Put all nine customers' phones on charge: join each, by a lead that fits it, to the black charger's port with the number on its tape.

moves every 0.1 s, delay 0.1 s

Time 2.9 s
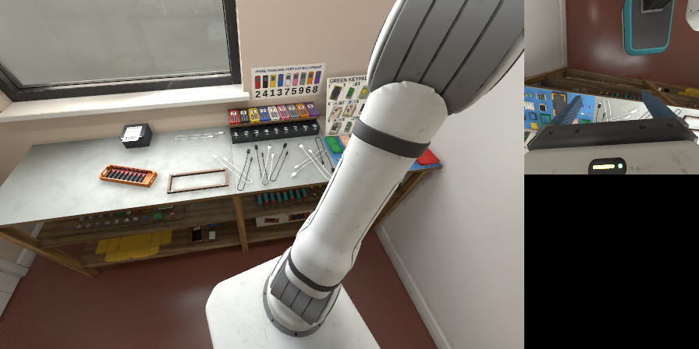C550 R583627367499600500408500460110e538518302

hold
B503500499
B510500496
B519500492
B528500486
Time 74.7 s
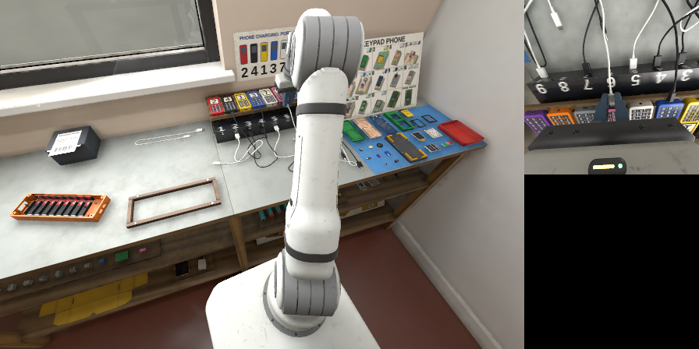C550 R522619437495598517405500470011e522533338

hold
R498499505
hold
hold
R500500502
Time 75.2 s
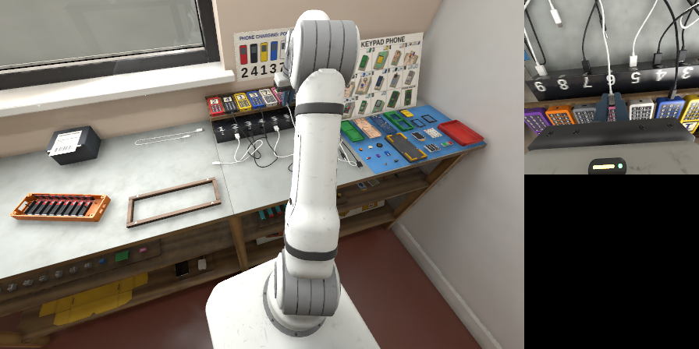C550 R522619439495599516405500470011e522535340

R501500498
hold
hold
hold
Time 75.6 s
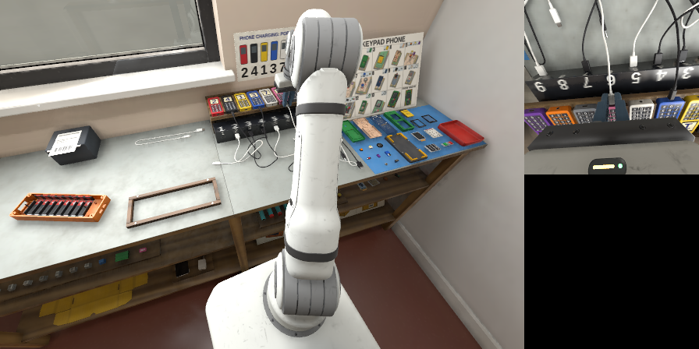C550 R522619438494598518405500470011e522534338

R500500499500500500515
R500500499500500500510
hold
hold
R500492497
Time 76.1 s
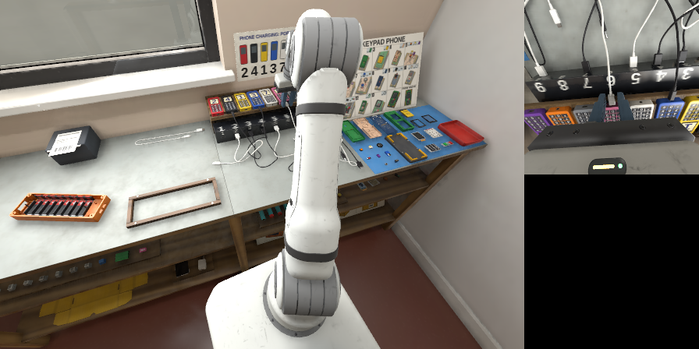C550 R522619438494598518405500470021e522534338

R500479492
R497475478
R494484461501499500500
R495503451501496501497
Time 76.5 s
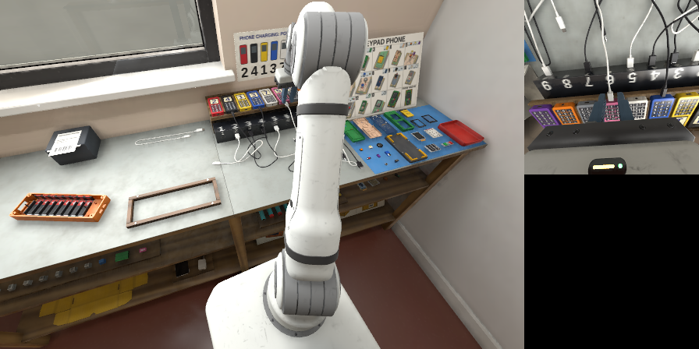C550 R522613434494598518405500470021e522530333

R502521452502493501500
R509534457503491501500
R511538460503490502500
R510535467503492502500
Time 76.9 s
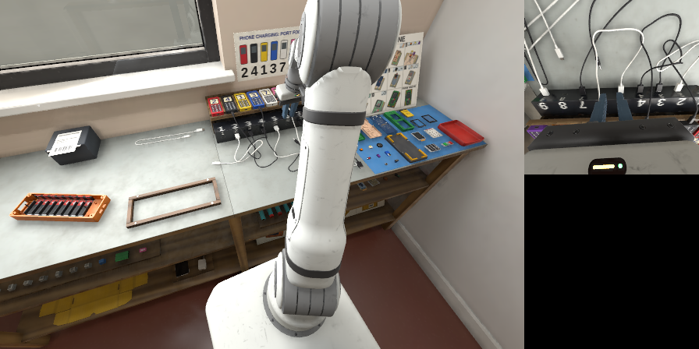C550 R522619415492597521408500462018e522522318

R506531479502495501500
R502522490
hold
R501502499
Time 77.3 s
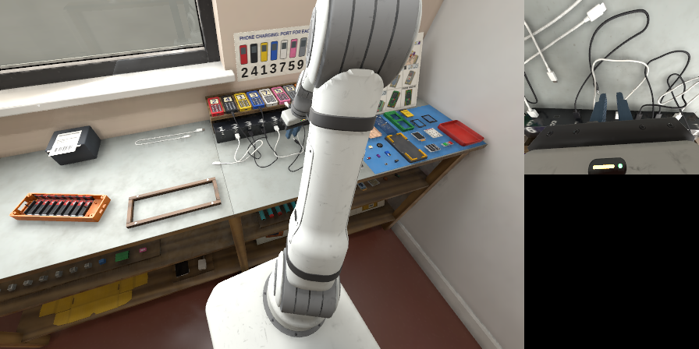C550 R525632405488597523411500454018e524521315

hold
hold
hold
R502507503500497500500
R504515505500494500500
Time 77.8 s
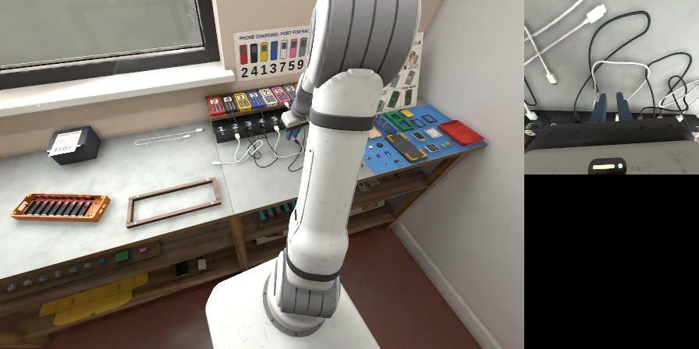C550 R525632405488597523411500455018e524521316

R505519505
R504516503
R506510503
R509506505
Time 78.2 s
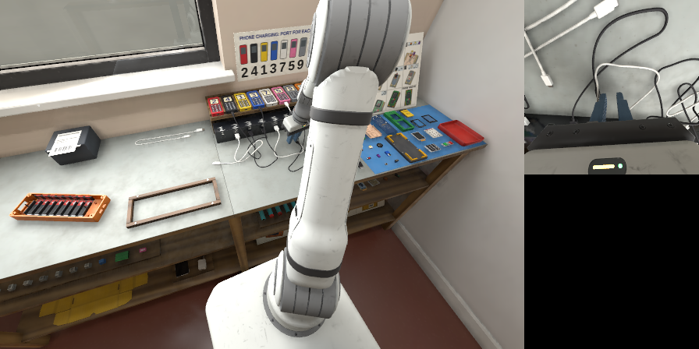C550 R527639407487597522414500450018e525523321

R511502506
R512500507
R511500506
R508501505
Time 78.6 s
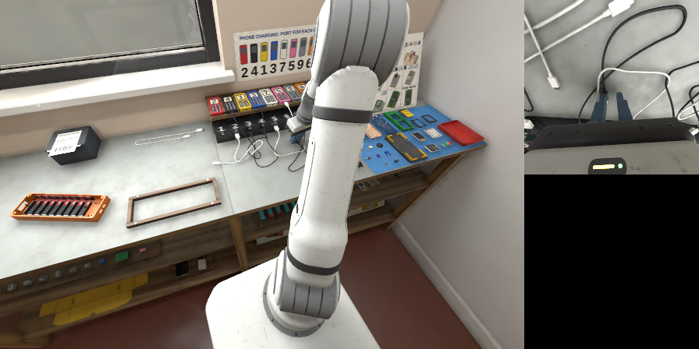C550 R531640409487597523413500450018e527525323

R504501502
R501503500
R499505499
R499506500
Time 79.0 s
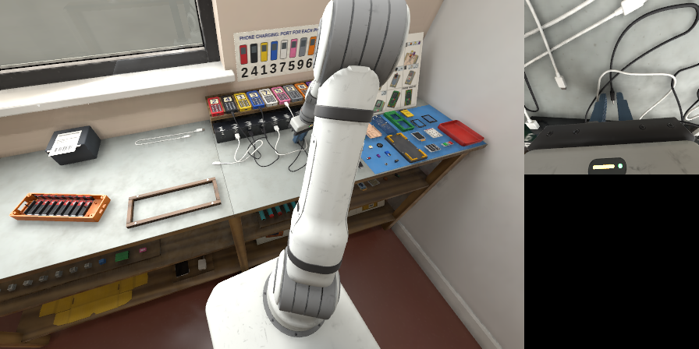C550 R533641410487597523413500450018e528526325

R500504500
R500503500
hold
R500501500
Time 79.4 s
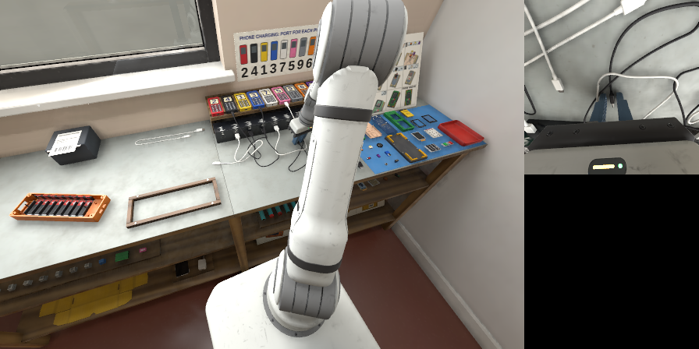C550 R533643410487597523413500450018e528526326

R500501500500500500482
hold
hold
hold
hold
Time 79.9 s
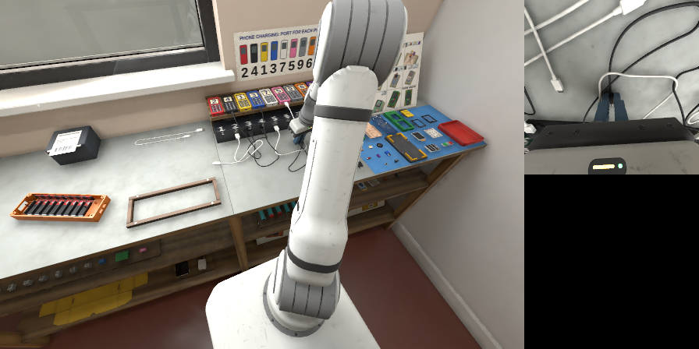C550 R533643410487597523413500450008e528526326

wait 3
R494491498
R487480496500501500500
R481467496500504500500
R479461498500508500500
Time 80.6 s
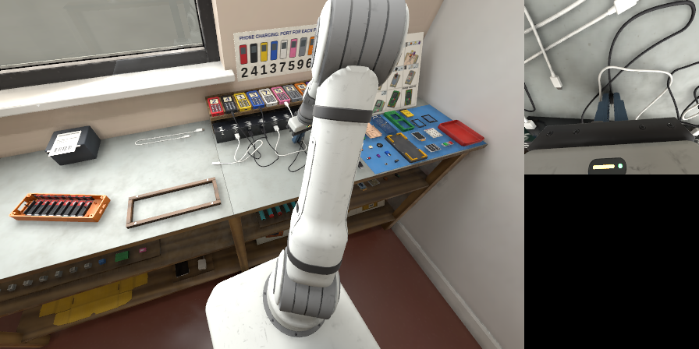C550 R530639409487597523413500450008e527525323

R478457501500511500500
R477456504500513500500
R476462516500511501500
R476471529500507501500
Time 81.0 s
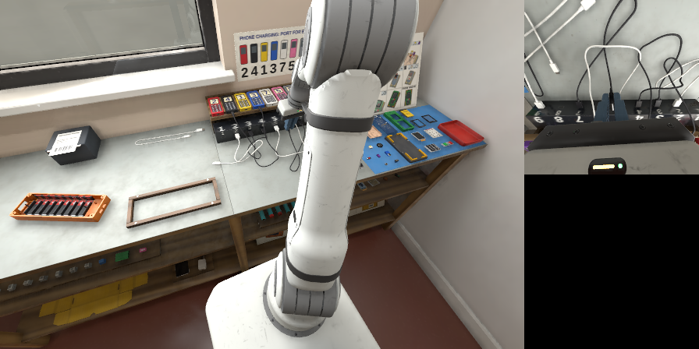C550 R521622410491597524407501463008e522520314

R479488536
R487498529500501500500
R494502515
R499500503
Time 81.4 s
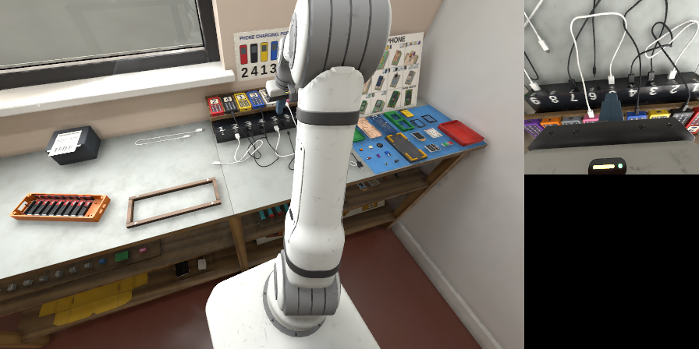C550 R513615422492597524405500469000e519523320

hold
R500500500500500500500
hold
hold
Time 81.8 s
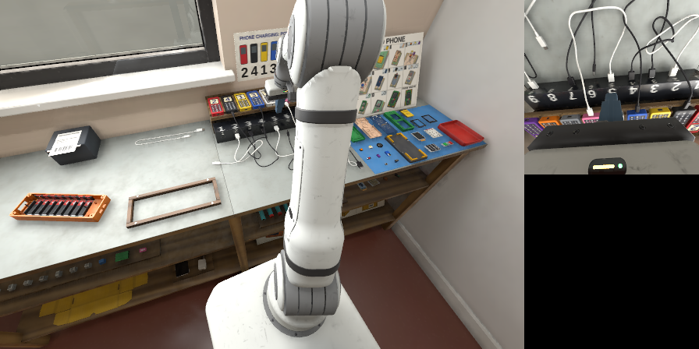C550 R513616423492597525405500470000e519523321

R504504499501504500514
R507509498503508501512
R510513497504512501500
R512516496505515501517
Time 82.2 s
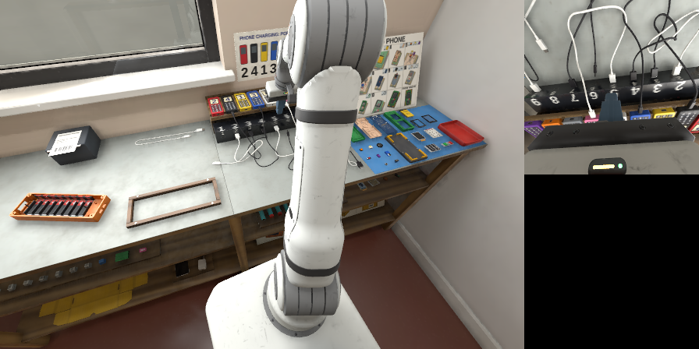C550 R514617422493596527403500475000e519523321

R514524496505514501500
R514529497504512501500
R511529499502507500500
R506524500
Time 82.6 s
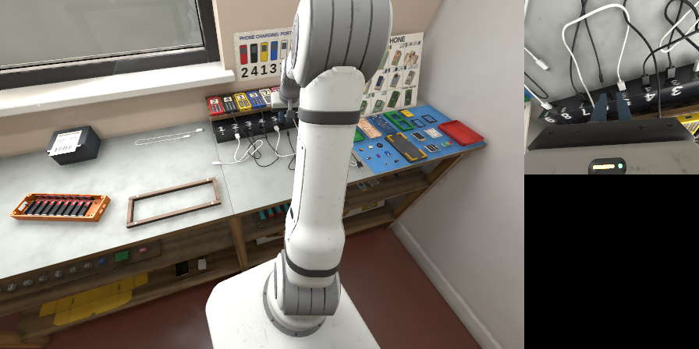C550 R519626421497594534400499494017e520523321

R503514499
hold
hold
hold
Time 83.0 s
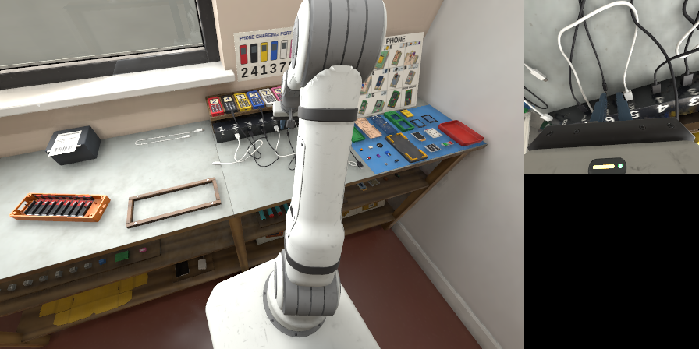C550 R521633421499594534400500496017e521525323

hold
R505508501500499500500
R510516502500498500500
R510521502500498500500
R505519500500498500500
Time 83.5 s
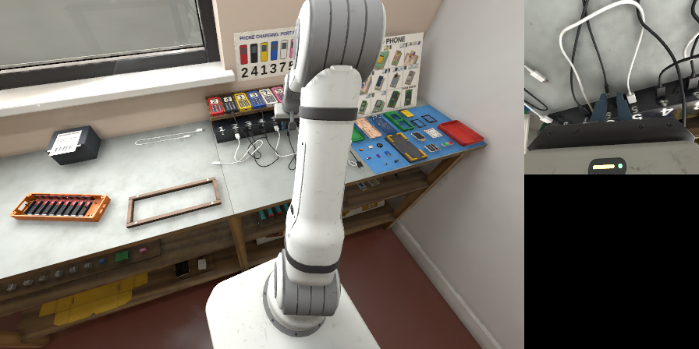C550 R523636421498594534400500495017e522526325

R502515500
R501510500
R500504500
hold
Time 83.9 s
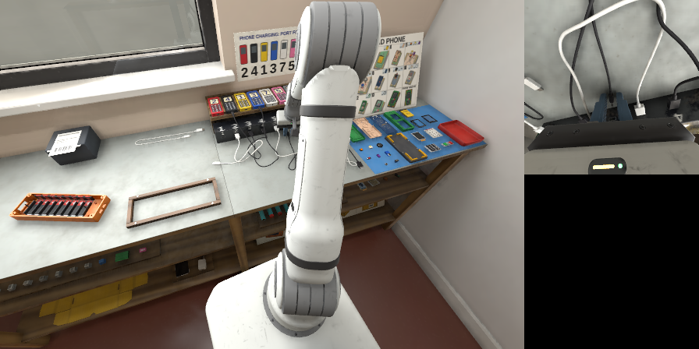C550 R524643421498594534400500493017e522528329

R500501500
R500501500500500500483
hold
hold
hold
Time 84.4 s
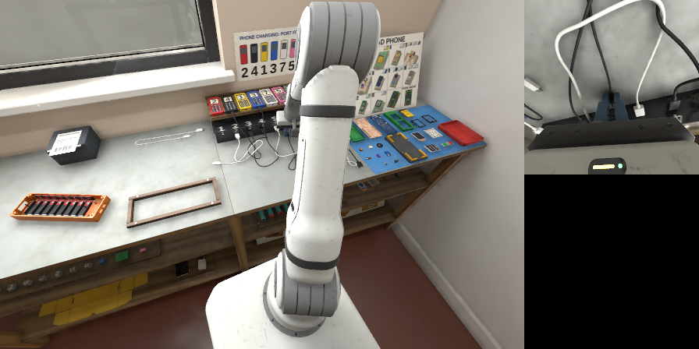C550 R524643421497594534400500493008e522528329

hold
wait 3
R499491496
R496480492
R493468489500498500500
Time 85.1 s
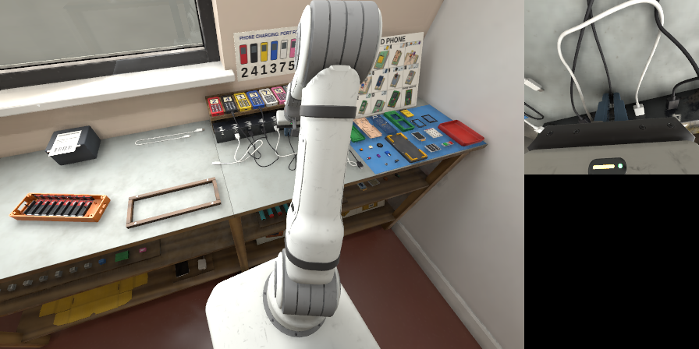C550 R524641420497594534400500493008e522527328

R491464490500494500500
R490461492500489500500
R488459495500486500500
R484461503500486500500
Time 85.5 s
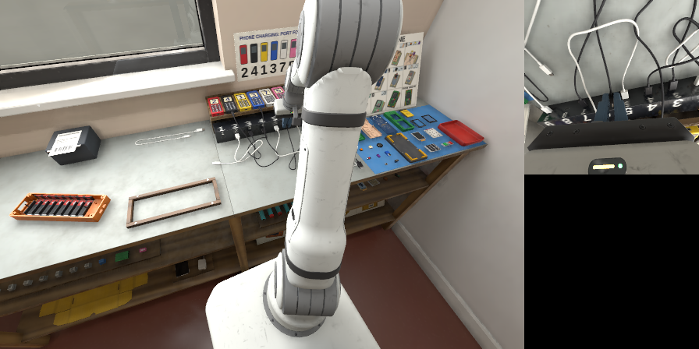C550 R520626417494594534402500482008e521522318

R480467511500489500500
R481483520500494500500
R485498523
R490509522
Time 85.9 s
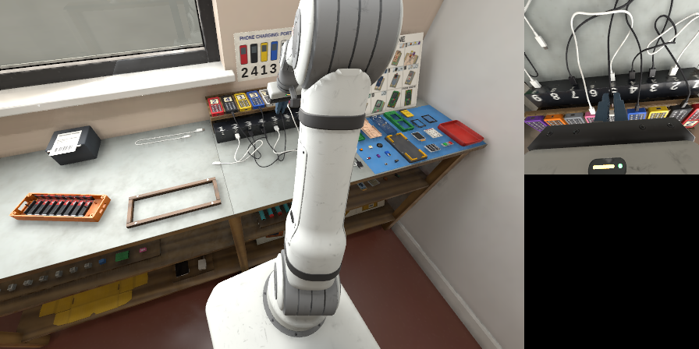C550 R513615422490594533405500470008e520521316

R494510518
R498506510
hold
hold
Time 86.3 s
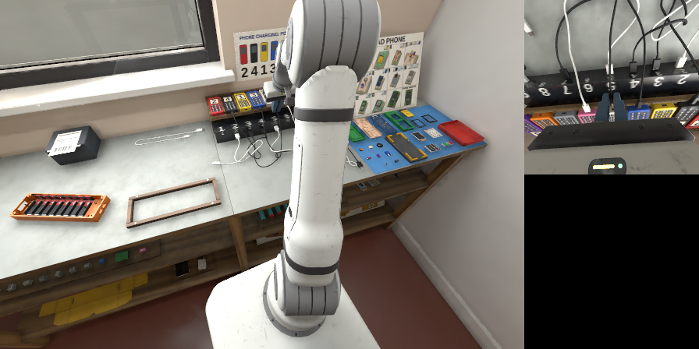C550 R511618428490594533405500470008e519524323

hold
hold
R499500504
R498500508
R497500510
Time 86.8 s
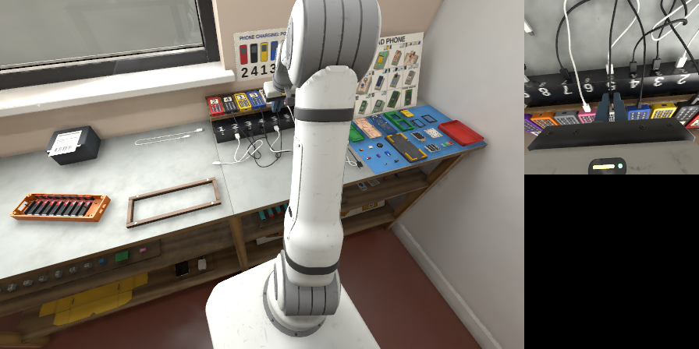C550 R511618429490594533405500470008e519525324

R497499509
R497499509
R497499510
R497500511
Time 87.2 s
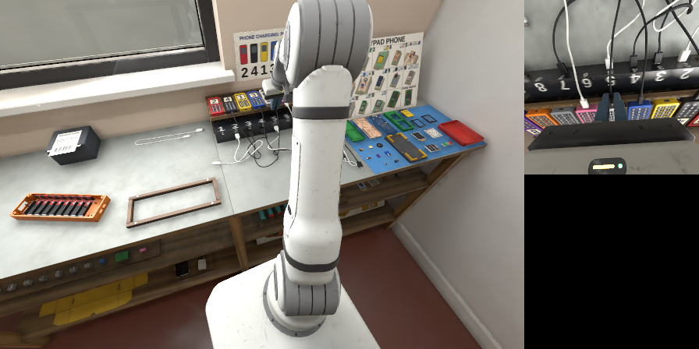C550 R510618432490594533405500470008e518526327

R497499511
R497499509
hold
hold
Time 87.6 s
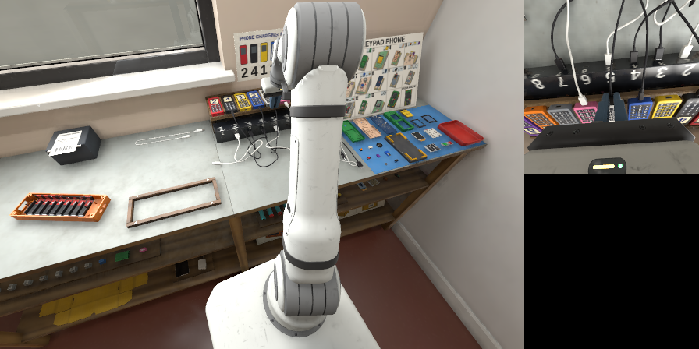C550 R509618435490594531405500470008e518528330

R499500502
R500500499
R500500498
hold
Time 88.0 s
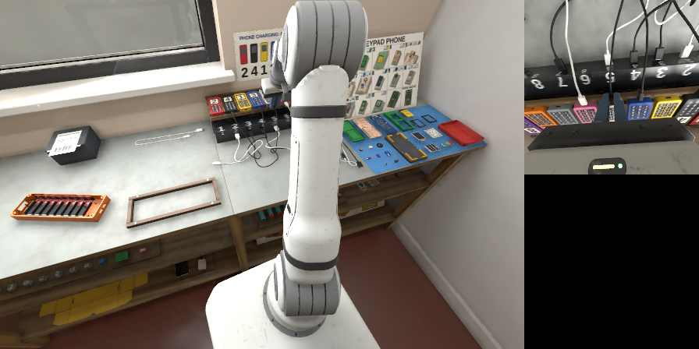C550 R509618434490594533405500470008e518527328

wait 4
R501499499
hold
hold
R501499499500500500514
R501499499500500500510
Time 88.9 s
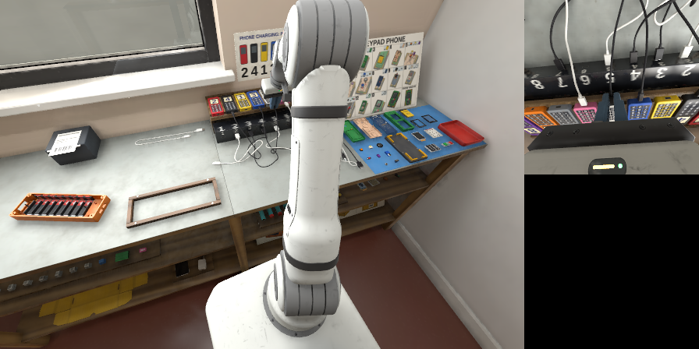C550 R509618434489594533405500470008e518527327

hold
hold
R502493498
R506480496
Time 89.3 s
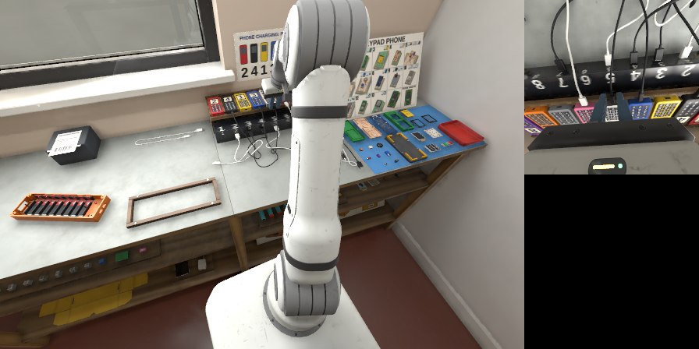C550 R509618433489594533405500470018e518527327

R519474492
R536481489
R550491486
R555496484499499500500
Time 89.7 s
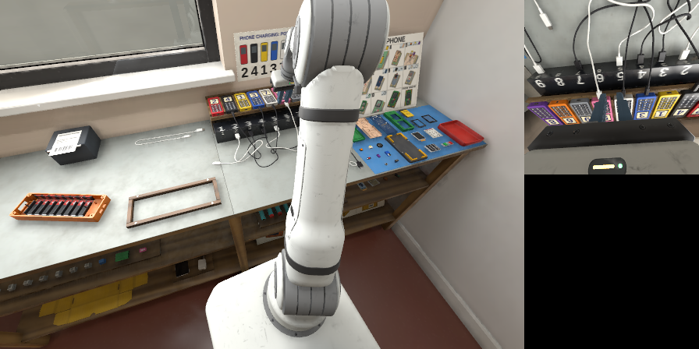C550 R519610430489594533405500470018e521524323

R554500481498497499500
R552507478497496499500
R548515475496494498503
R544523472495492498500
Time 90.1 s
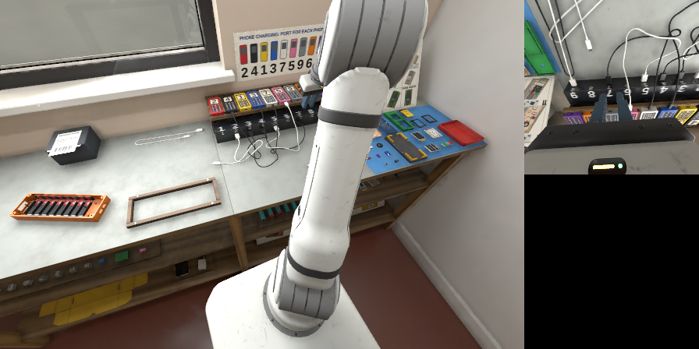C550 R541611422488595530406500466018e528523319

R536532474496492498500
R526540480496494498500
R515541488
R507536495
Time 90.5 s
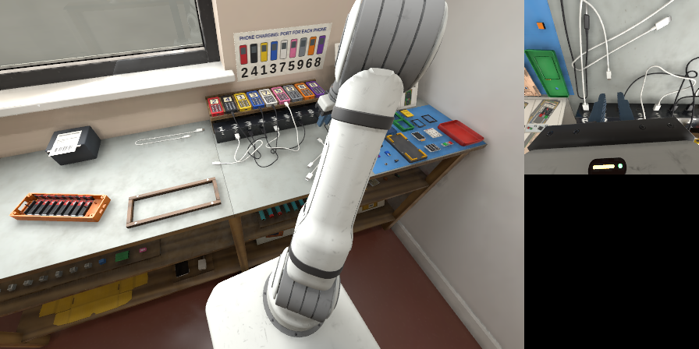C550 R555625413488596524410500456021e534524320

R503524498
hold
hold
hold
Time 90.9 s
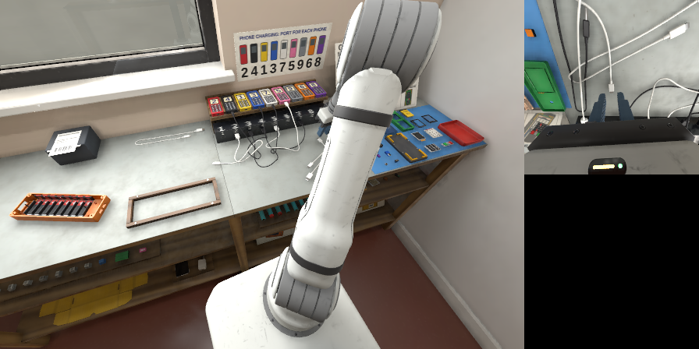C550 R556633412488597523410500456021e536526323

R499500501
R499500501500499500500
R500500500
R501500500500500500500
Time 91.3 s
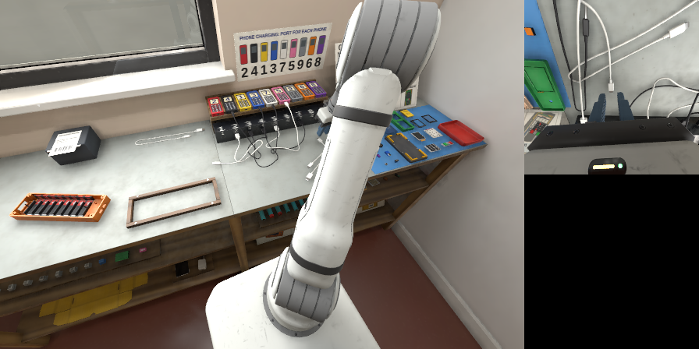C550 R556633412488597523410500456021e536526323

hold
R500500500
hold
R500501500
R500508500500503500500
R500516500500505500500
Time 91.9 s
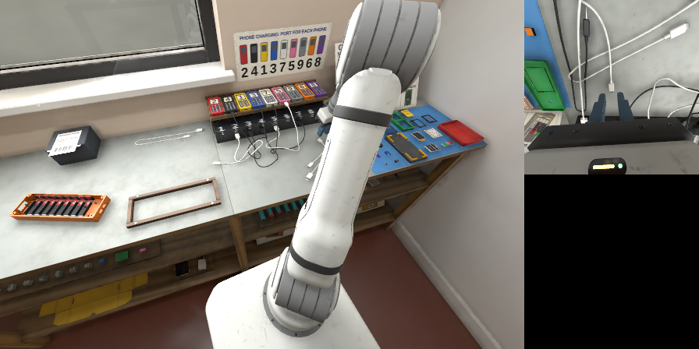C550 R556634412489597523410500456021e536526324

R500520500500504500500
R500518500500502500500
R500514500
R500509500
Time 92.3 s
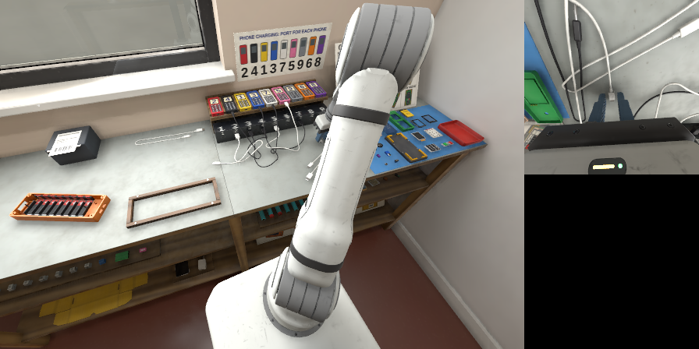C550 R556641412490597524408500461021e537528327

R500505500
R500501500
hold
R500501500500500500479
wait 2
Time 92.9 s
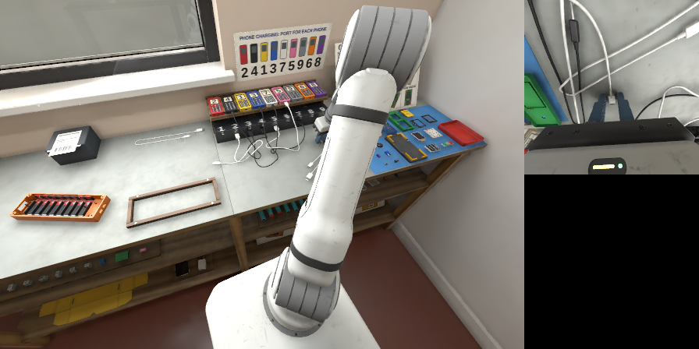C550 R556643412490597524408500461021e538529328

hold
hold
hold
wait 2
R501488499
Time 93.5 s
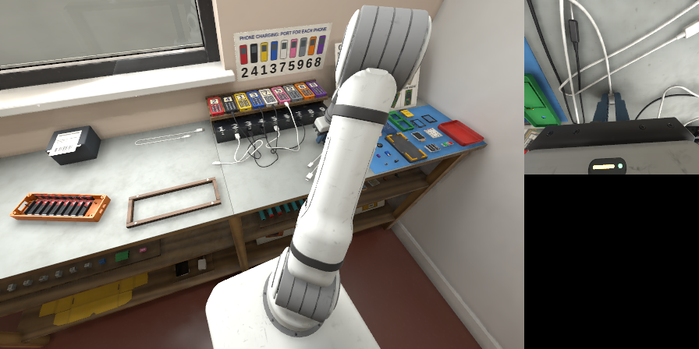C550 R556643412490597524408500461011e538529328

R501475498
R501463496
R500460496
R497458501500501500500
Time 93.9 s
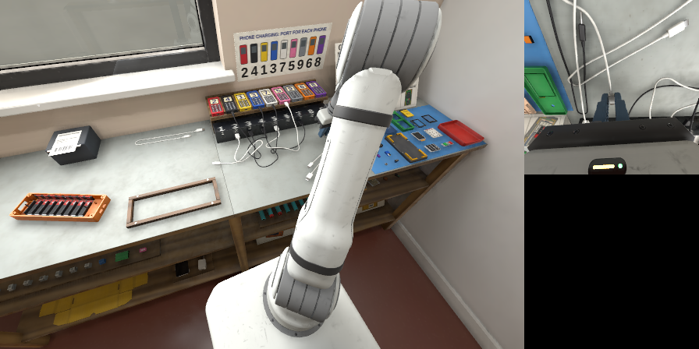C550 R556632411490596524408500461011e536526323

R491459508500502500500
R481468521500503500500
R472479532500504500500
R468487538500504500500
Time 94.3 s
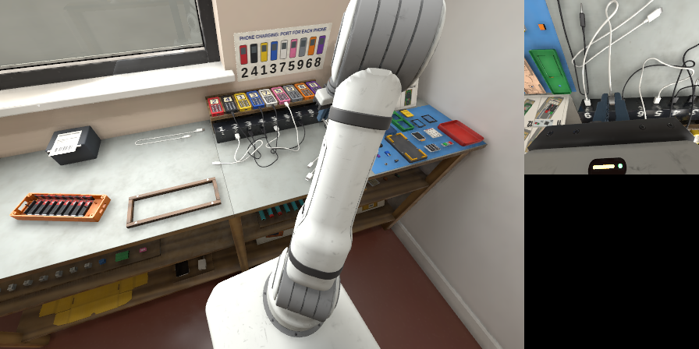C550 R551617416491597524407500464011e533523319

R468491538500504500500
R474497536500504500500
R480505533
R487509526501501501500
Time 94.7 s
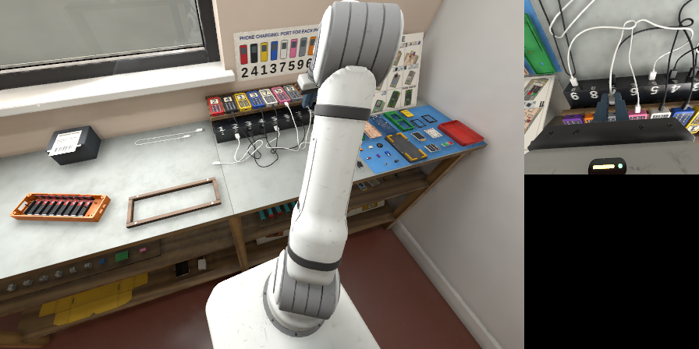C550 R539615431493597524405500469011e529528328

R492510519
R497506510
hold
hold
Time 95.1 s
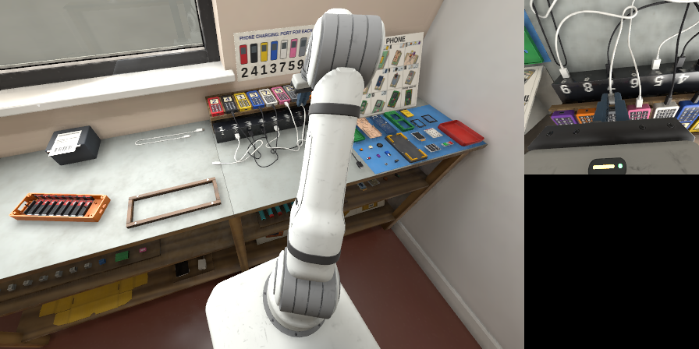C550 R536618438492597525405500469011e528532335

hold
hold
R499499504
R498499507
R497500510
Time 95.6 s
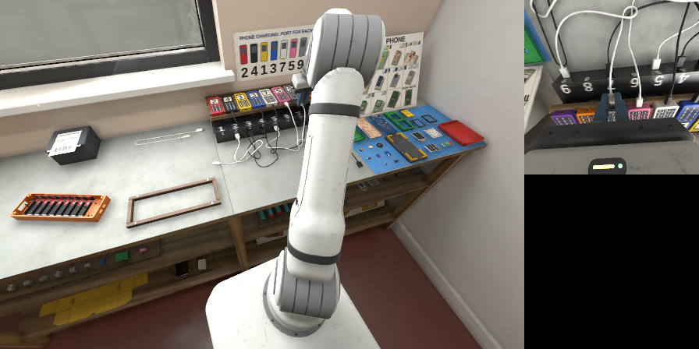C550 R536618439492596525405500469011e528532336

R497500509
R497500509
R497499509
R497499508
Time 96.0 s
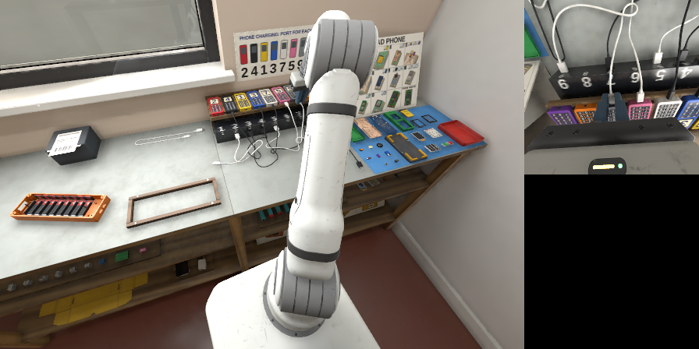C550 R535618442492597524405500469011e528535339

hold
hold
R499500501
R500500498
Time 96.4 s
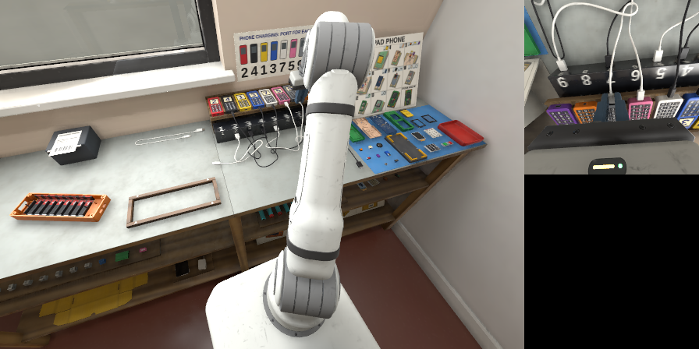C550 R534618443492597524405500469011e528536340

hold
R501500498
hold
hold
R501499499499500499514
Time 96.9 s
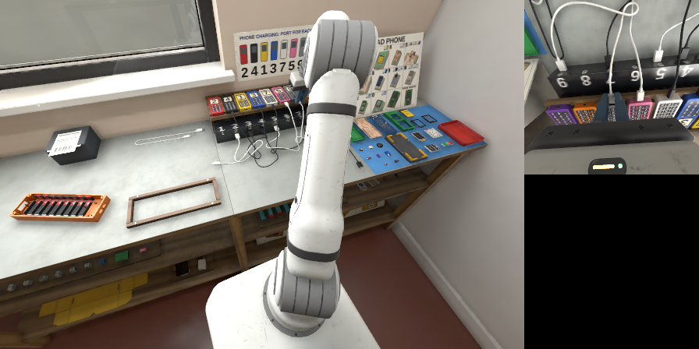C550 R534618442491596525405500469011e528535338

R501499499499500499510
R501500499500500500500
hold
R501493498500502500500
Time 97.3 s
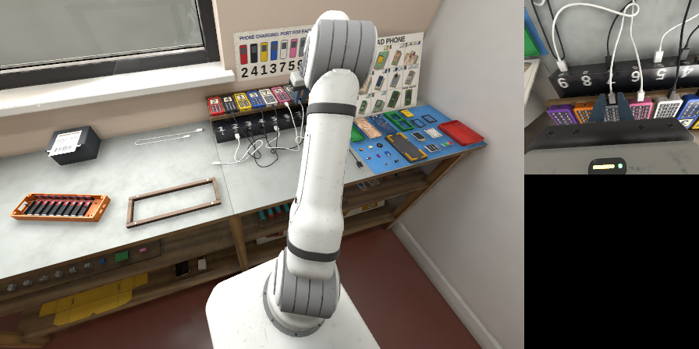C550 R535618442492596525405500469021e528535339

R503479494500505500500
R509475488500513500500
R516486482500525500500
R521499479500535500500
